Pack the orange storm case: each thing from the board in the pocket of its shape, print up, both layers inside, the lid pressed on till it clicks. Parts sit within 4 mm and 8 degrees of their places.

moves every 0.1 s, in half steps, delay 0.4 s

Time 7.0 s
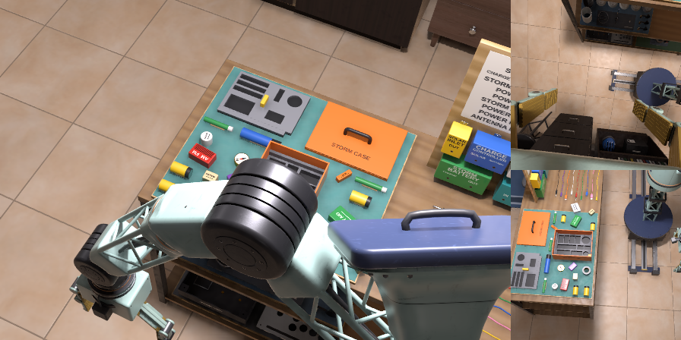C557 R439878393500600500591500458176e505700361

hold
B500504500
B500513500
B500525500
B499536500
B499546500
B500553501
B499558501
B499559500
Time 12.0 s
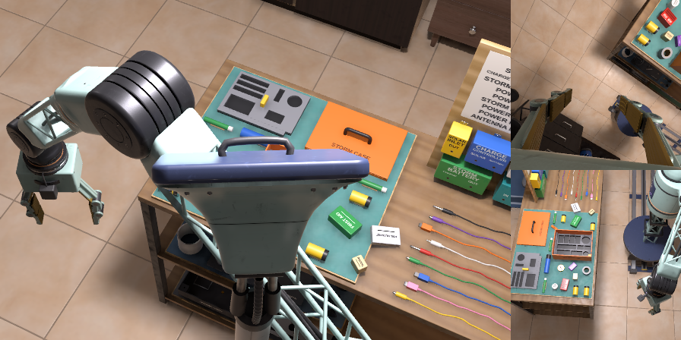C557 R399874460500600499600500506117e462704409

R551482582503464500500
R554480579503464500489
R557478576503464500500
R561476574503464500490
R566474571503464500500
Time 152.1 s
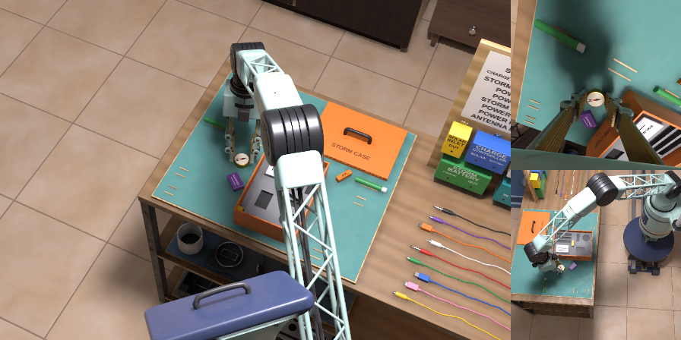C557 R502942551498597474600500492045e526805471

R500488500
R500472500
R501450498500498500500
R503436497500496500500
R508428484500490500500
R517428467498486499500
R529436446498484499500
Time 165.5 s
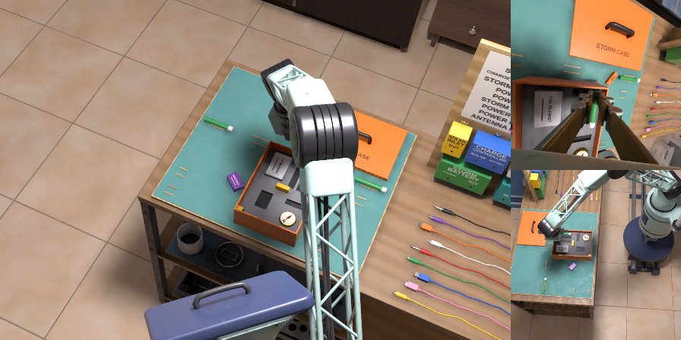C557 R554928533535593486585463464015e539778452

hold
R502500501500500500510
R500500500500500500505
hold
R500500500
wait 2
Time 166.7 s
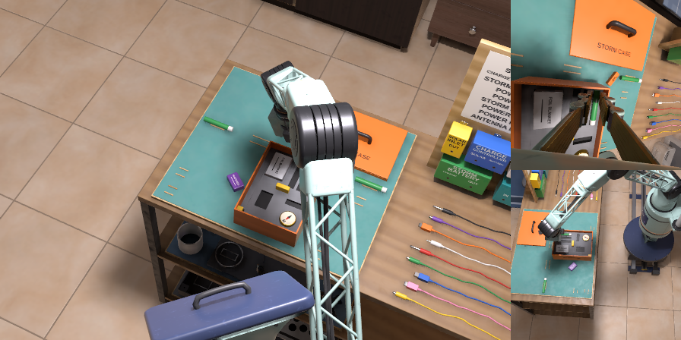C557 R554929533535593486586463464020e539779452

R481464513497494500500
R467476524495488503500
R455488533494480508500
R451492534493472512503
R446498536493466512500
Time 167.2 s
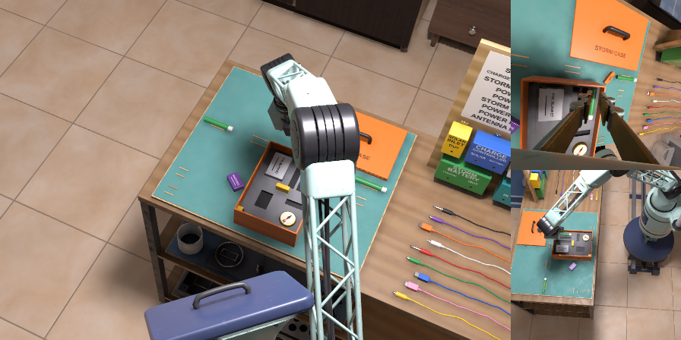C557 R553921534534593487586463464020e539776449

R446502536493466512507
R446502536494466513500
R451502537496466515503
R448502537497466513500
R448506537497466513503
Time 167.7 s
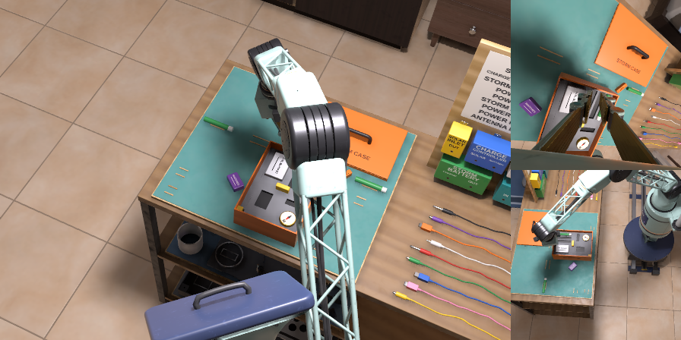C557 R540918543530595488595469489024e535779452

R446506536497466513500
R449506536498466514503
R448508537500466513500
R449510536500466513500
R448510535500466513500
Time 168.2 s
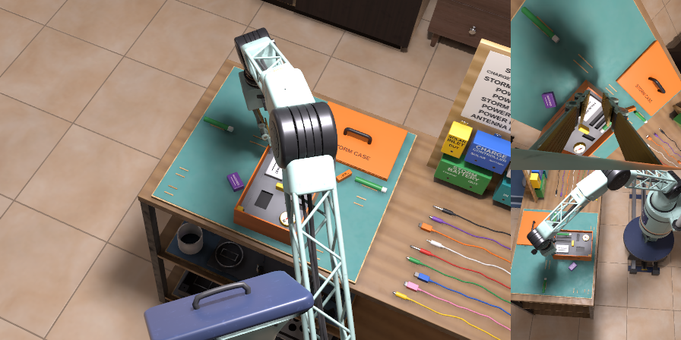C557 R525919553522597491595480523033e530785456

R449510536500466513500
R448510537501466511500
R448512537501466511500
R449514536503464513500
R451516534504464511500
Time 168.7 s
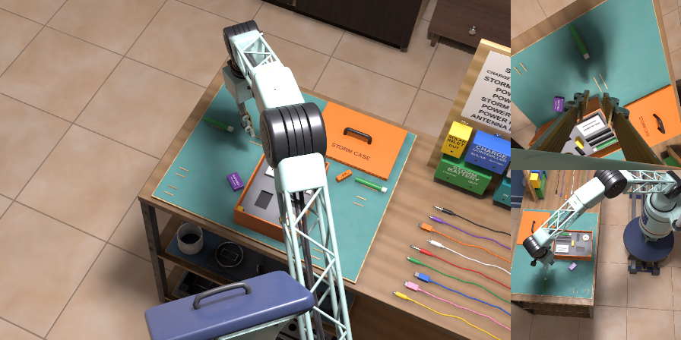C557 R511921563514599494584491553036e525792461

R449516536504466511500
R449518536504466511500
R452522536504470511500
R455524533505474509500
R464526525505484507500
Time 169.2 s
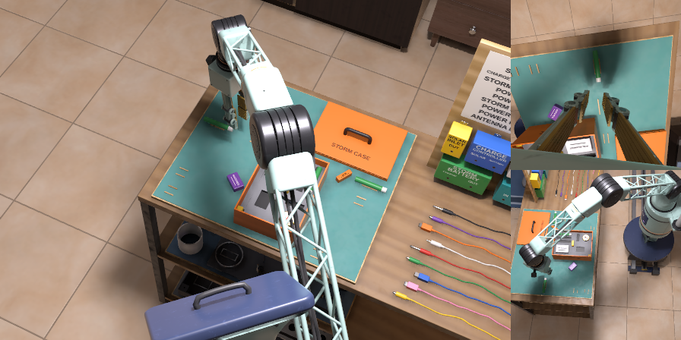C557 R497924573507600497562498579036e521802467

R473524519505492504500
R485520511503498503500
R493514505
R499504502
hold
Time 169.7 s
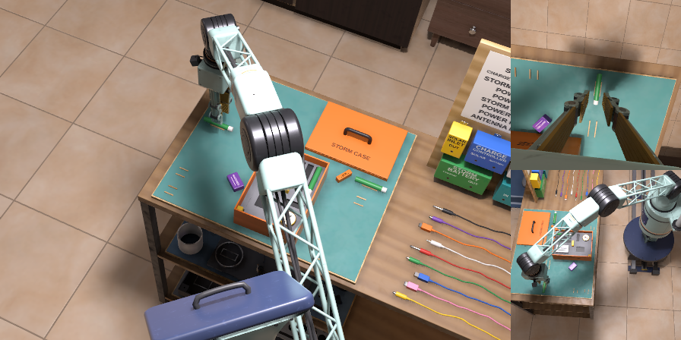C557 R484930581501600499542501591036e516812473

hold
hold
R500508500
R500518500
R502530501
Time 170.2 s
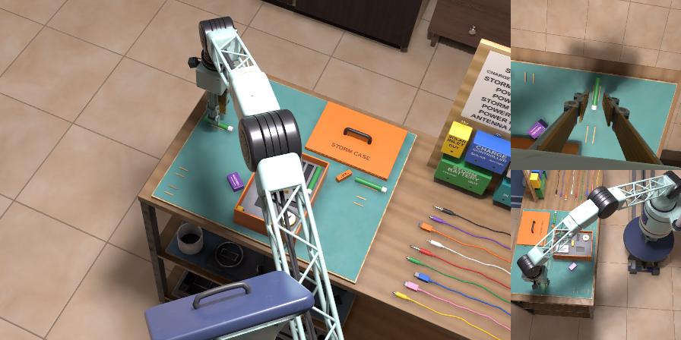C557 R483933582500600500541500591036e515815474

R500536503
R499534502
R500526500
R500516500
R500510500
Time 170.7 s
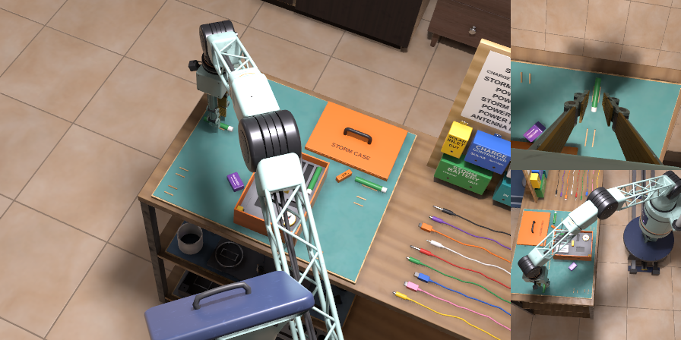C557 R483937583500600500542500591036e515816474

R500504500
hold
hold
R500500500500500500473
hold
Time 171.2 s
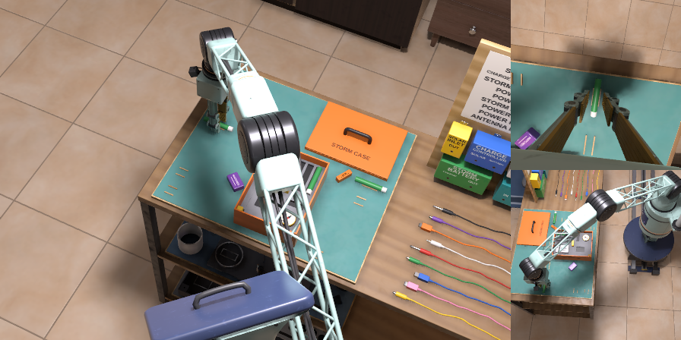C557 R483943583500600500542500591036e515819476

hold
hold
hold
hold
R500500500500500500494
hold
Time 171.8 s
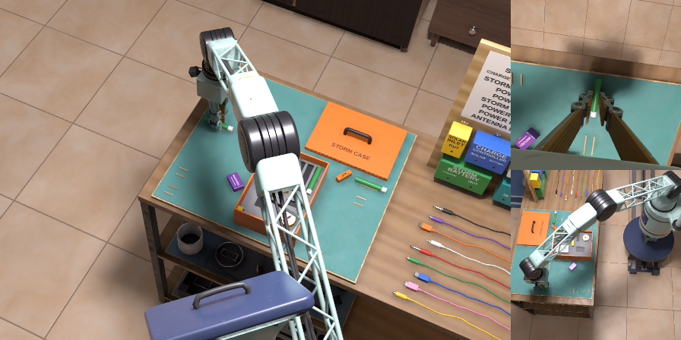C557 R483943583500600500542500591015e515819476

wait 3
R500490500
R501476498
R509460492500506500500
R520452483498514499500
R530452473497524497500
R537458468497532497500
R544464463497534497500
R546468460495534496500
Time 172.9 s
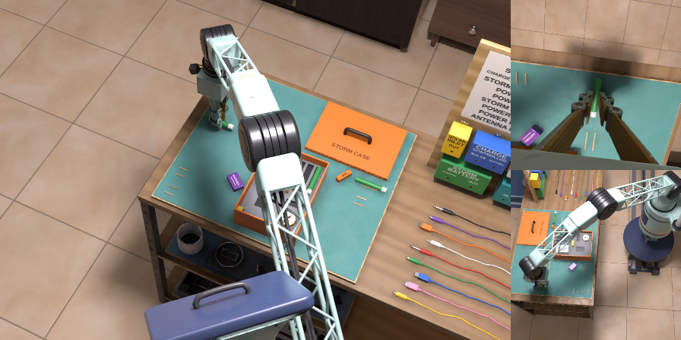C557 R484938582500600501543500590015e515816474

R546474460497536495500
R546476460497536495500
R547478459497534495500
R549480460498534496500
R547482459498536496500
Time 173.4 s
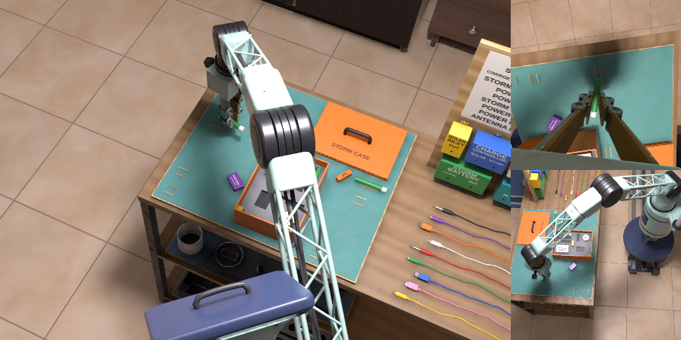C557 R495927573501600500567499574015e522800466

R547482459497536495500
R549484457497534495500
R550488459498534496500
R550488459498536496500
R549488457498536496500
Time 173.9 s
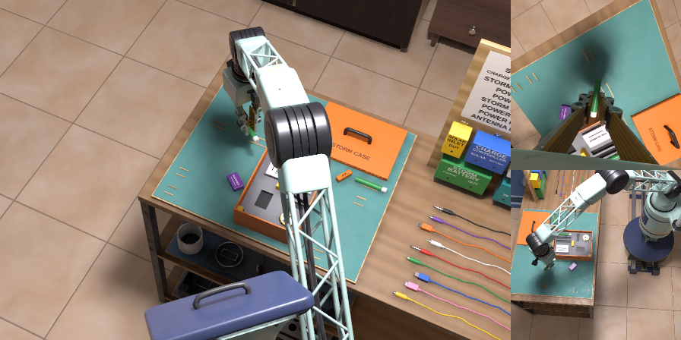C557 R508921562504600499589497546015e528787458

R549490457499534494500
R550492459499534494500
R550494459498534493500
R550494459499536494500
R549496457499536494500
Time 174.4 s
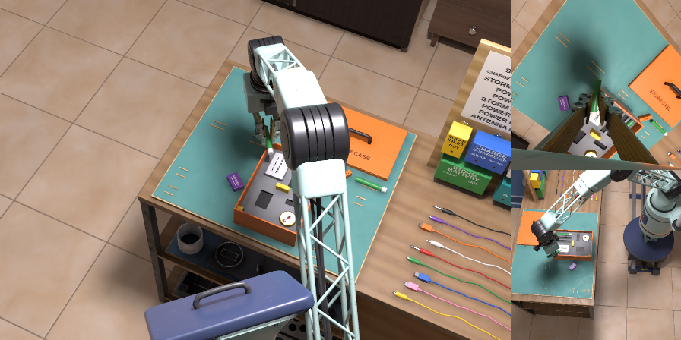C557 R521918550506600498599494513015e535777450

R550500456499534494500
R547504459498530496500
R545506462498524496500
R537512468500514497500
R526514478500506497500
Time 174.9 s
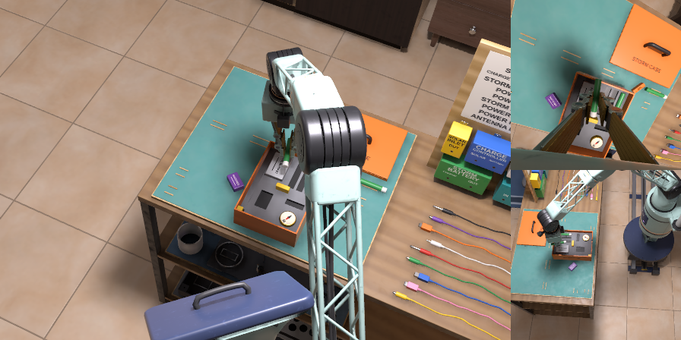C557 R535916538509600497597490479015e541769442

R516516487
R507512495
R501508498
hold
hold
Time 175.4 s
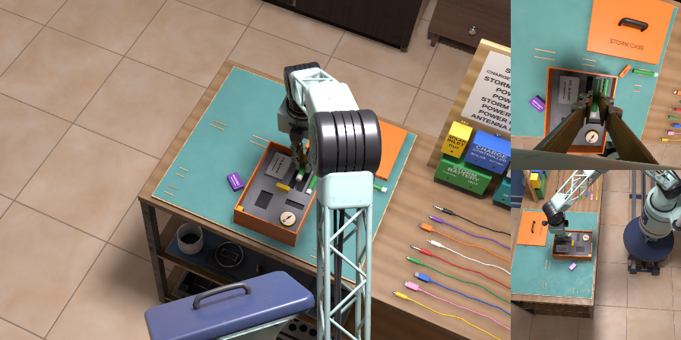C557 R546919528510599496591489461015e546765438

R500500500
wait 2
R501508498
R501516498
R500526500
R500530500
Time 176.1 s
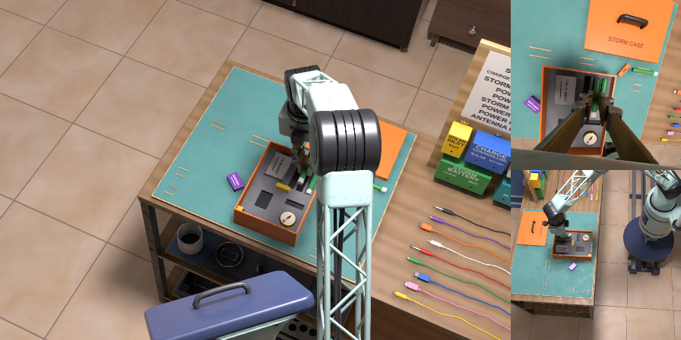C557 R547921528511599495591488461015e546765439

R500528500
R500520500
R500512500
R500508500
R500504500
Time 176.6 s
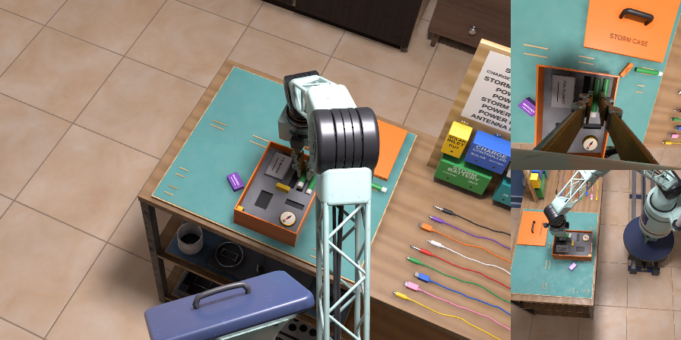C557 R547927527511599494591487461015e546768441

hold
hold
R500500500500500500510
R500500500500500500505
hold
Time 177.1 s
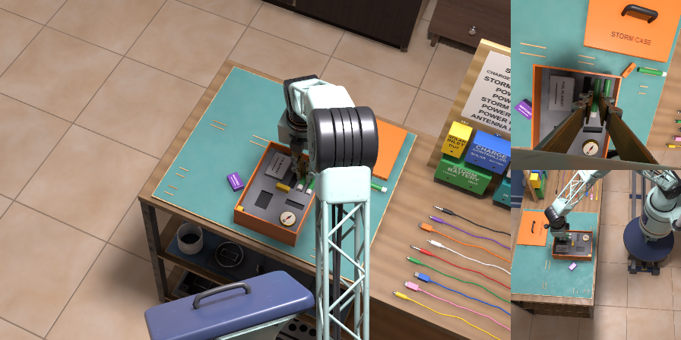C557 R547930528511599495591488461015e546769443

hold
R500498500
R500490500
R500480500
R500466500
R494456501
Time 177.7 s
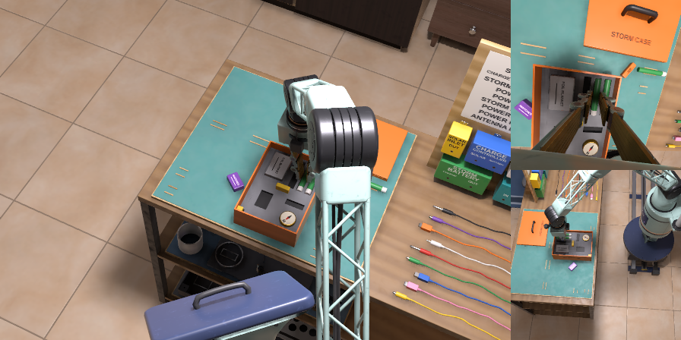C557 R547930528511599495591488461020e546769443

R479456501499492502500
R460464501497482503508
R441474503499474504500
R428482502498468506516
R425488503498466506500
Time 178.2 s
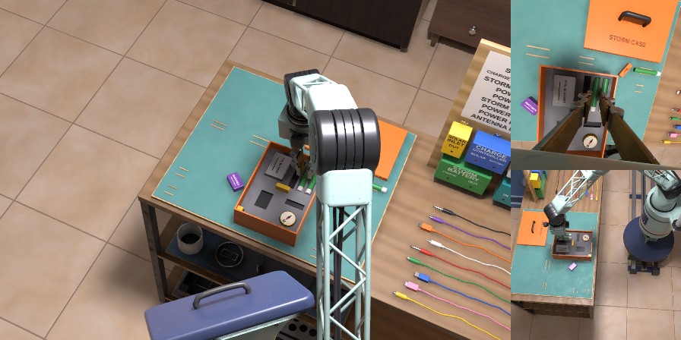C557 R547922528511599495591488461020e546766439

R424494504499466507508
R422498503501466508500
R422504503501466508500
R422510503499464507500
R424516504499466507500
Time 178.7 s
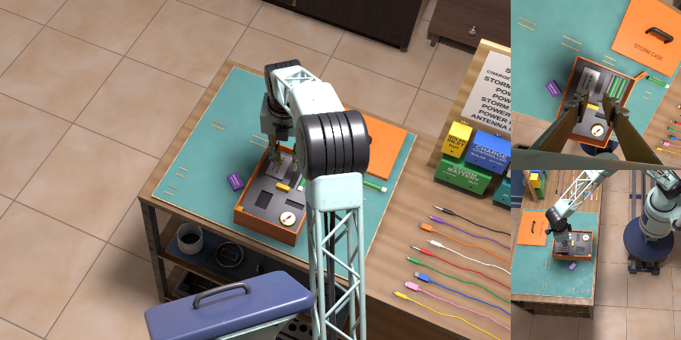C557 R531915528509600496599491486036e539764436

R428526502501466508500
R436534502504466508500
R450542500502470507500
R469548500502478507500
R486548501501488506500
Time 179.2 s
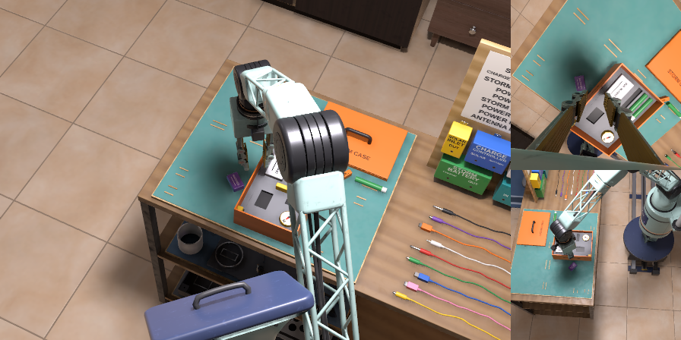C557 R509917529505600498598496519044e530766436

R497536500502496504500
R502526501
R501516498502500501500
hold
hold
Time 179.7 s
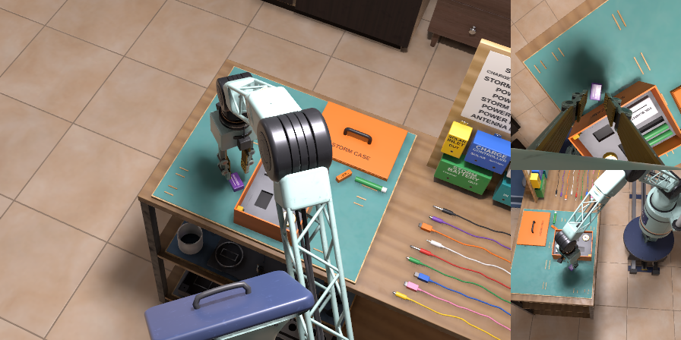C557 R497929529501600499590500543044e524771441

hold
hold
R500512500
R500526500
R502536501
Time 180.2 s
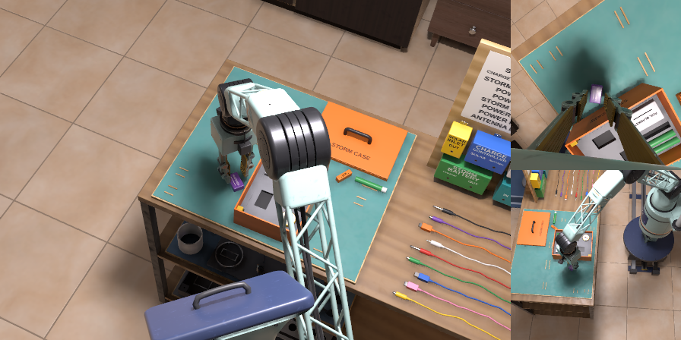C557 R497933529500600500590500543044e524773442

R500534500
R500528500
R500518500
hold
hold
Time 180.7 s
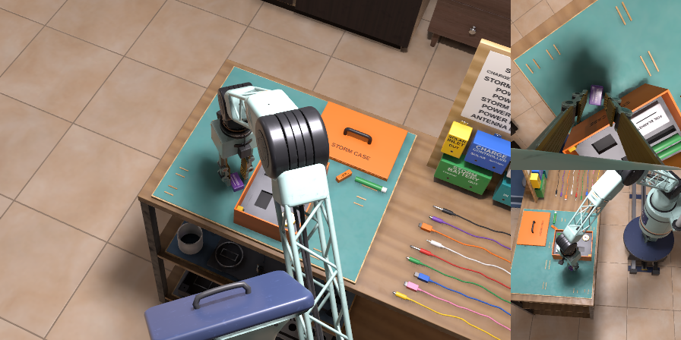C557 R498937529500600500590500543044e523775445

R500500500
R500500500500500500481
hold
R500500500
hold
hold
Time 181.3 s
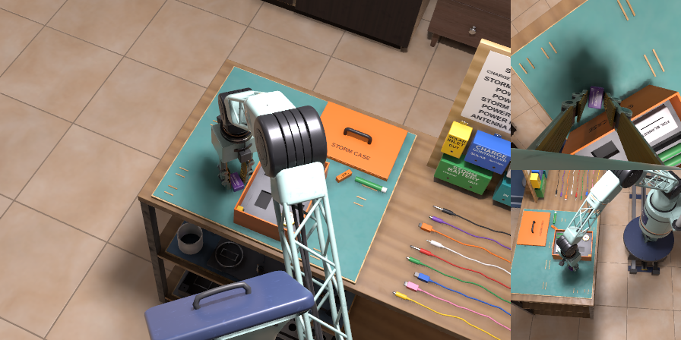C557 R498942529500600500590500543044e523777446

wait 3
R500490500
R500476500
R500452500
R500438500500502500500
R500436500497514500500
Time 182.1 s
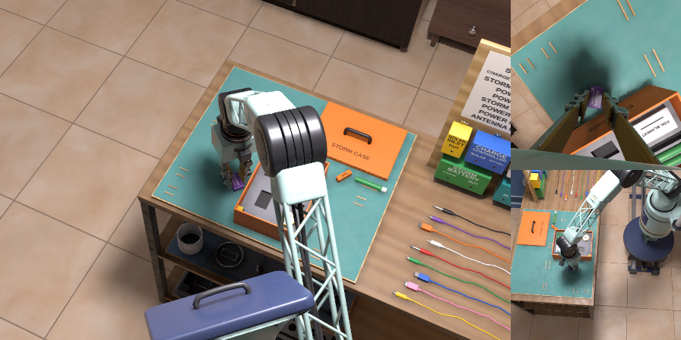C557 R498941529500600500590500543033e523777446

R501442498497528500500
R508452491498534499500
R517456483500536500500
R525464476500536500500
R531472469497536500500
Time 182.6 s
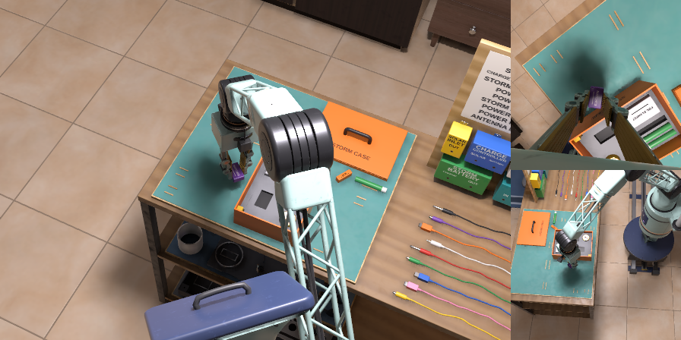C557 R498927529500600500593500536033e524771440

R534482463497536500500
R536490463497536500500
R536494463497536497500
R536498463497536497500
R534504463498534499500
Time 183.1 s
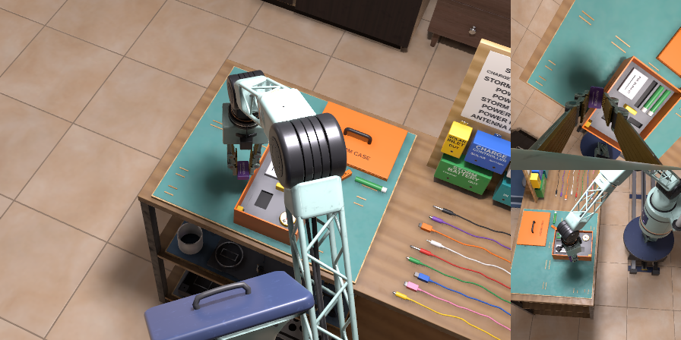C557 R504917523499600501600501501033e529763432

R531508466498530499500
R527510471498520499500
R522512477498510499500
R514512486
R508508494498502499500
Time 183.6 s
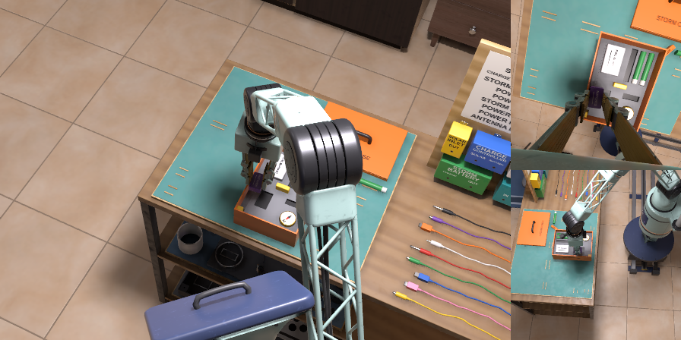C557 R513917513499600501595501468033e534756424

R503506497
R501504498
hold
R500502500
hold
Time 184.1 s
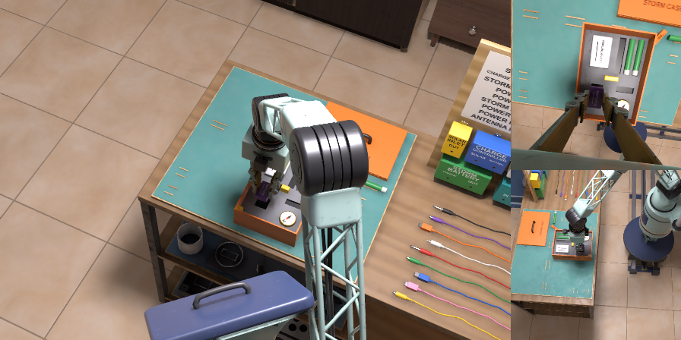C557 R518919508500600500592500460033e537755423

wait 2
R500510500
R500520500
R500530500
R500532500
R499528502
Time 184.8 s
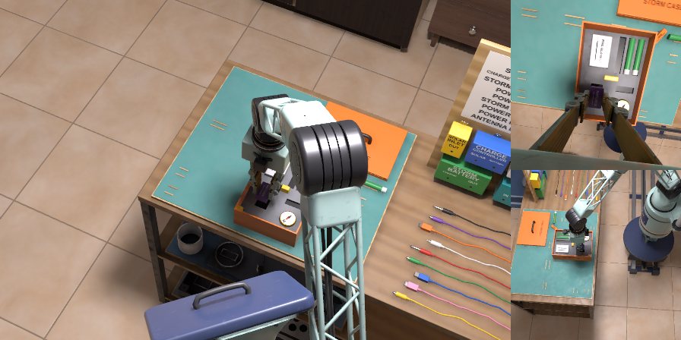C557 R518920508500600500592500460033e537755423

R500520500
R501514498
R500512500
R500506500
hold
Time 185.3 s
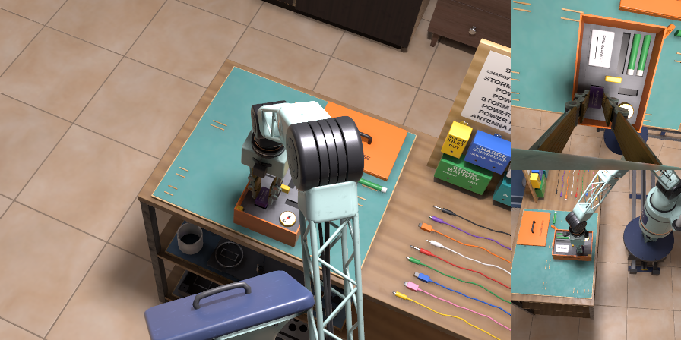C557 R518927508500600500592500460033e536758428

hold
hold
R500500500500500500510
R500500500500500500505
hold
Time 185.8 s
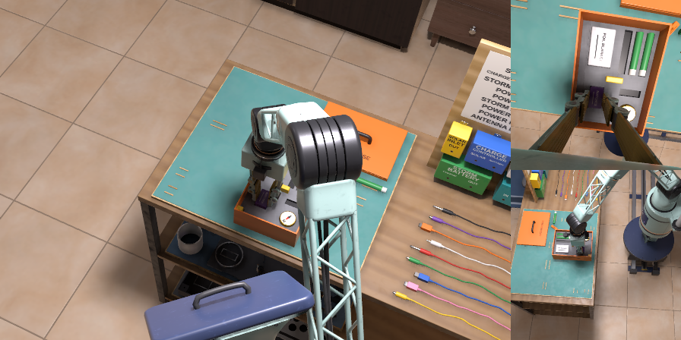C557 R518930508500600500592500460033e535759429

hold
hold
R500490500
R500478500
R500466500
R506462502499498502500
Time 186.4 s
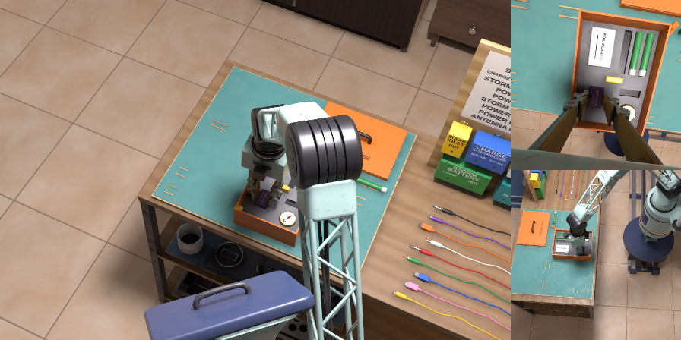C557 R518930508500600500592500460038e535759429

R522466505499492502500
R539474512500486500500
R551486514498478499500
R557492516498470499497
R558496517500466500500
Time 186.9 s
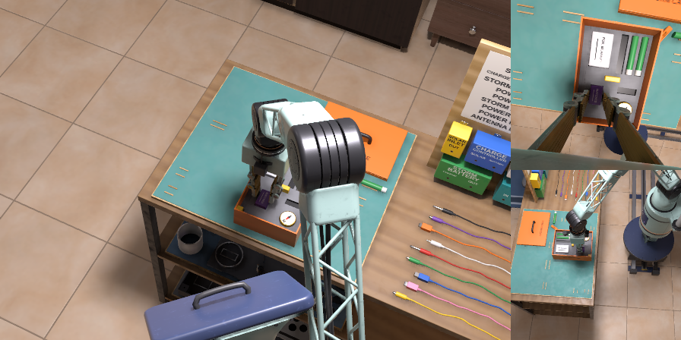C557 R518923508500600500592500461038e537756425

R560498516501464498495
R560500516501464498500
R561502517500466497497
R561502517500466497500
R558504517501464498500
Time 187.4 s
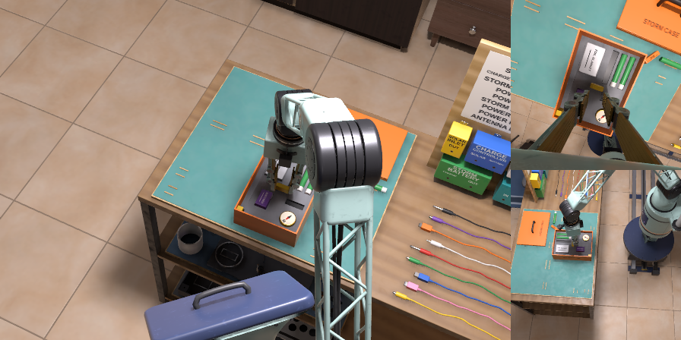C557 R532919512499600500599501484035e544756425

R560506516501466498500
R560506516501466498496
R560506516501464498500
R560506516503466497500
R558510517503466497500
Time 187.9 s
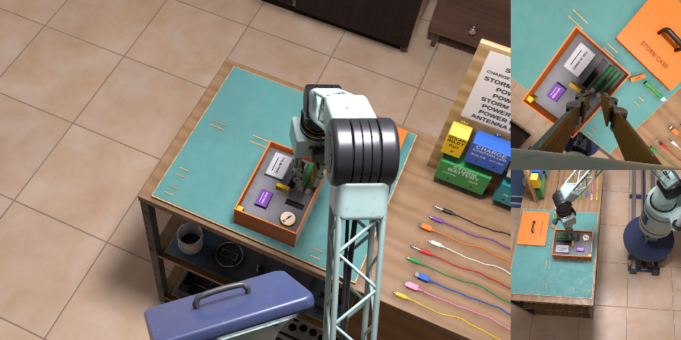C557 R549919517499600499598501519030e553757428

R560510516500464497500
R560510516500466497500
R558510515501466498500
R557512516501464498500
R558514517503464497500
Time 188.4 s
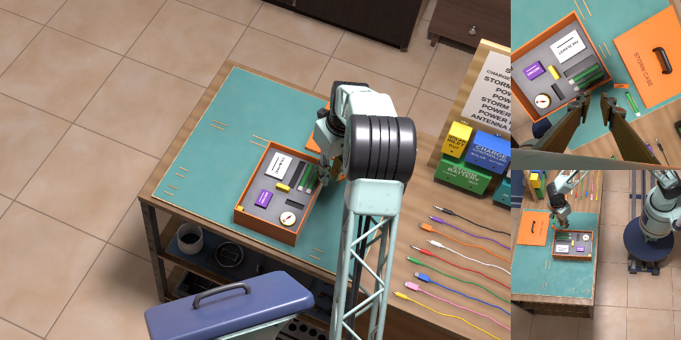C557 R565921521499600500586501551026e561760432

R557516516503466497500
R558516515501468498500
R555520515501470498500
R551522514501476498500
R539522512503486497500
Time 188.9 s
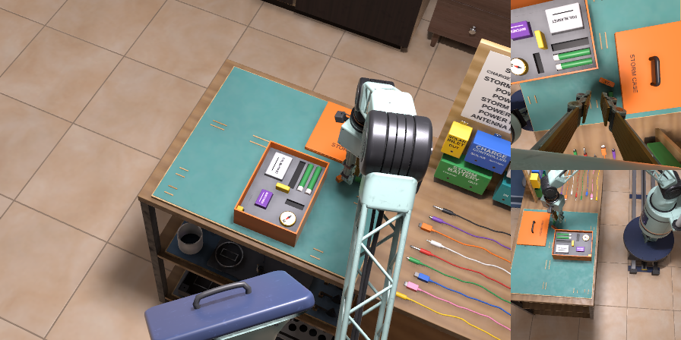C557 R582924526499600499564501577026e570764436

R529524509503494497500
R513516503501498498500
R507512501
R501506498
hold
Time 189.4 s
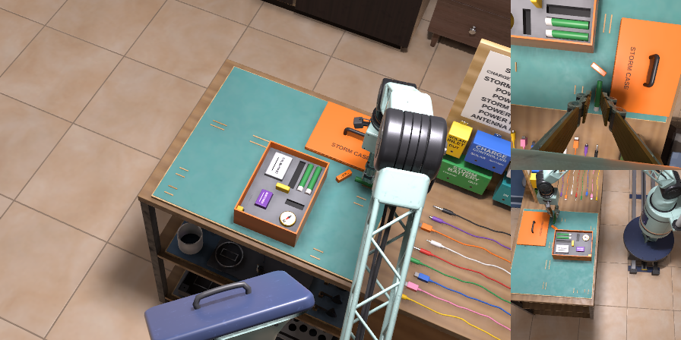C557 R596930530499600499543501591026e578770442

hold
hold
R500508500
R500518500
R500530500
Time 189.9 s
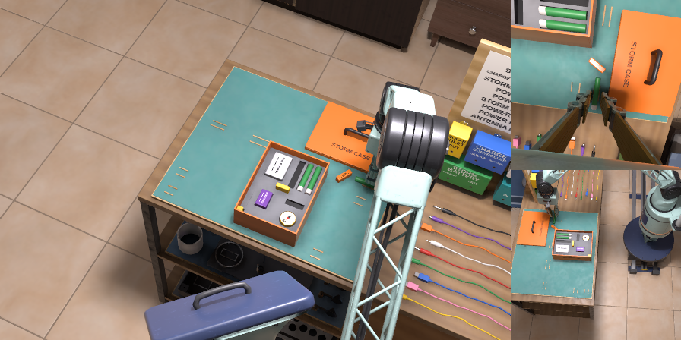C557 R598933530499600499542501591026e579771443

R500536500
R500532500
R500524500
R498516499
R500512500
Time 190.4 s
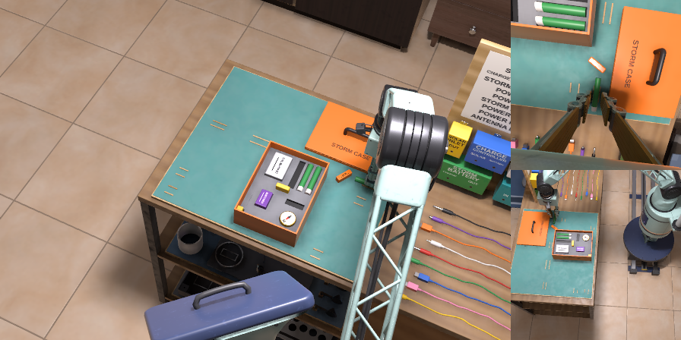C557 R598936530500600499542501591026e580773445

R500504500
hold
R500500500500500500482
hold
hold
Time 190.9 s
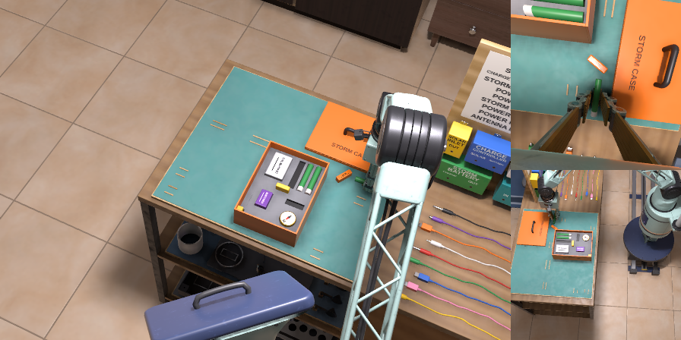C557 R598943530500600499542501591026e580776448

hold
hold
hold
hold
hold
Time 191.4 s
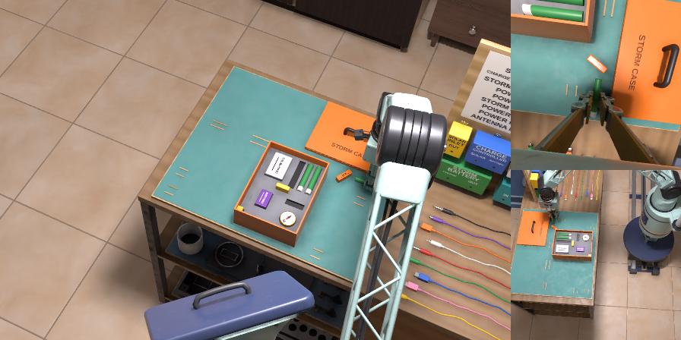C557 R598943530500600500542501591015e580776448

R498488499
R497476500500502500500
R492462501501510498500
R484456500498520499500
R474454499497528497500
R469460500497534497500
R465466502497536497500
R462468502500538497500
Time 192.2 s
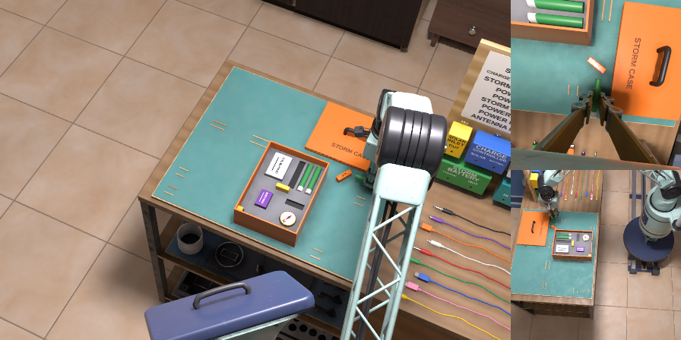C557 R597938530500600500545500589015e579773445

R457474501500538497500
R457476498500536497500
R456478500498536499500
R455478501498536499500
R452482502500536497500
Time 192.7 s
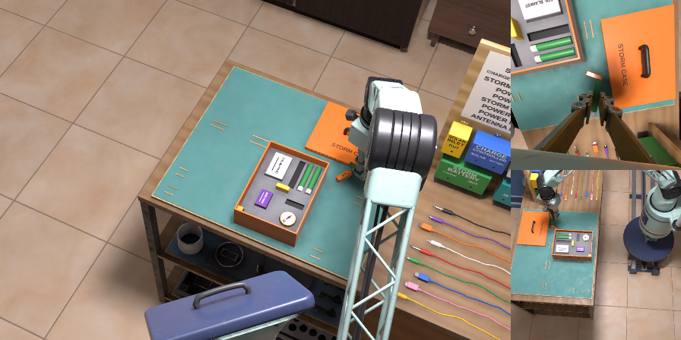C557 R588927530503600499571499570015e572768441

R453484500500536497500
R453486500500536497500
R453486500500536497500
R450488500500536497500
R450490500501536498500
